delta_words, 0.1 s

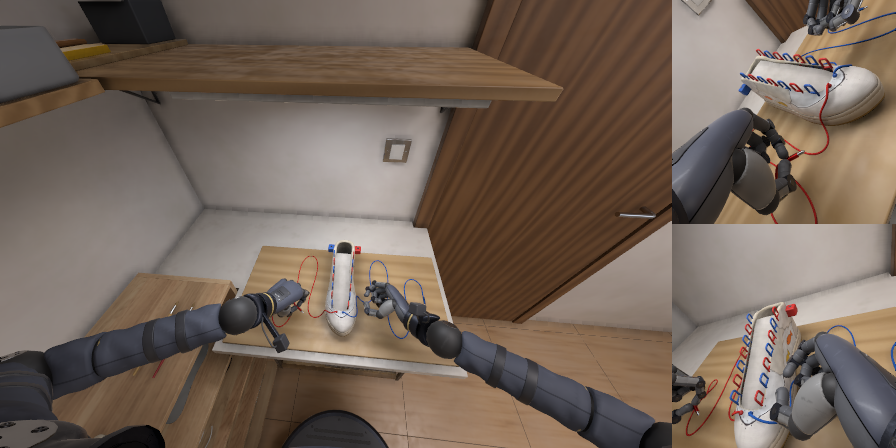R 77 599 301, -85 50 14, 17 2 98, 5, tips 17 32 106, 18 61 108, 6 44 74, -10 40 66, -21 39 60. L -113 631 299, 5 98 17, -63 16 -76, 0, tips 18 -37 106, 20 -53 107, 6 -45 63, -10 -43 56, -22 -42 51. Base. Camera 1560, 0 70 71, 100 0 0

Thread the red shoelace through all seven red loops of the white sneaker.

R left 4 down 11 near 5 open 1t500499500i499500500m500500500r500500500l500500500 L right 22 up 5 near 15 tipaway 4 ccw 8t500496498i500505497m500500500r499500501l500500500 B500500500
